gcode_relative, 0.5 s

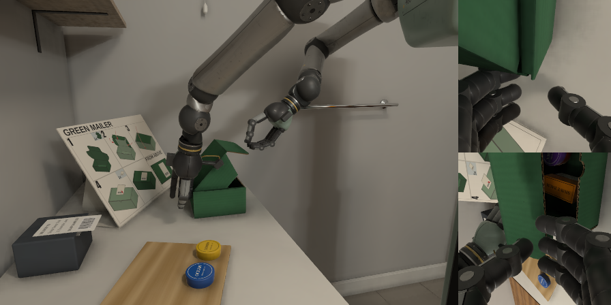R 525 -48 202, 69 33 -65, -60 -26 -76, 4, tips 0 -11 144, 23 10 147, 0 11 147, -23 9 147. L 701 96 66, 26 -16 -95, -36 90 -25, 25, tips 0 22 145, 23 -21 146, 0 -20 147, -23 -21 147. Base. Camera 416 783 355, 21 -95 -22, -98 -21 -2

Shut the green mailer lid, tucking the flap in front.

T1 G91 G1 X21.9 Y7.6 Z20.9 A-5.1 B10.7 C0.2 S58.5
T1 M100 (thumb) 0.0 -16.3 -0.2
T1 M100 (index) 0.0 16.2 -1.1
T1 M100 (middle) 0.0 14.0 -0.9
T1 M100 (ring) 0.0 16.3 -1.1
T2 G91 G1 X0.0 Y0.0 Z0.0 A0.0 B0.0 C0.0 S25.1
T2 M100 (index) 0.0 0.3 1.0
